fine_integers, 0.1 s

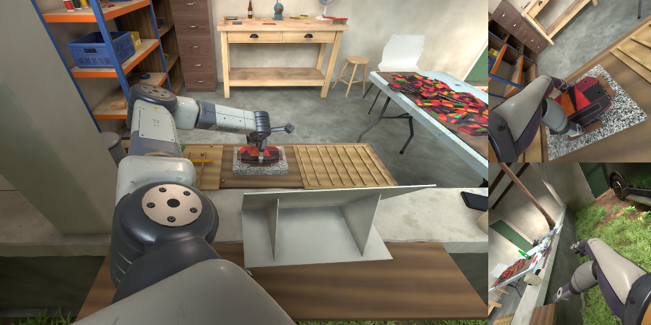R 496 -313 282, 69 66 -30, 69 -72 -1, 96, tips 15 -12 123, 21 106 124, 4 106 125, -13 107 122, -28 104 102. L 468 664 58, 1 0 -100, -45 -89 0, 88, tips 15 3 124, 24 -100 126, 6 -100 126, -11 -43 56, -22 -42 51. Base. Head 62 41. Camera 89 75 618, 35 67 -66, 89 -46 0
49562,-31329,28241,-20631,-8221,-15127,9600,1494,-1203,12307,2111,10564,12424,395,10633,12532,-1255,10668,12163,-2815,10436,10223,46801,66365,5755,30530,-7342,206,8790,1509,257,12447,2398,-10027,12565,569,-10037,12574,-1055,-4273,5600,-2194,-4186,5070,0,0,0,10904,7219

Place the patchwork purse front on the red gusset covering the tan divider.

49558,-31337,28244,-20629,-8220,-15129,9600,1492,-1200,12307,2113,10562,12425,393,10631,12533,-1256,10666,12164,-2816,10434,10224,46802,66366,5555,30536,-7337,205,7288,1522,-756,12555,2447,-9474,12731,544,-9583,12618,-989,-4221,5581,-2115,-4104,5136,12,-6,1,10902,7219
